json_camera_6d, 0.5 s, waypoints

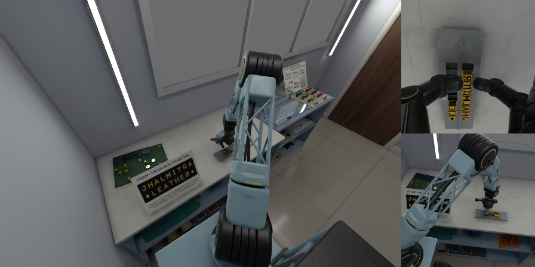R 176 111 1165, -2 69 72, -55 -61 57, 15, tips 0 -20 158, 30 120 162, 0 18 160, -30 123 159. Base. Camera 1732, 0 -72 -69
{"arm": {"position": [0.176, 0.111, 1.165], "rotation": [-0.834, 0.387, -0.392, -0.551, -0.607, 0.573], "gripper": 0.015, "thumb": [0.000, -0.020, 0.158], "index": [0.030, 0.120, 0.162], "middle": [0.000, 0.018, 0.160], "ring": [-0.030, 0.123, 0.159]}, "base": [0.000, 0.000, 0.000]}

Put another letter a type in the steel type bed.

{"arm": {"position": [-0.021, 0.110, 1.138], "rotation": [-0.821, 0.397, -0.409, -0.570, -0.593, 0.569], "gripper": 0.015, "thumb": [0.000, -0.021, 0.158], "index": [0.030, 0.125, 0.158], "middle": [0.000, 0.018, 0.160], "ring": [-0.030, 0.125, 0.156]}, "base": [0.000, 0.000, 0.000]}
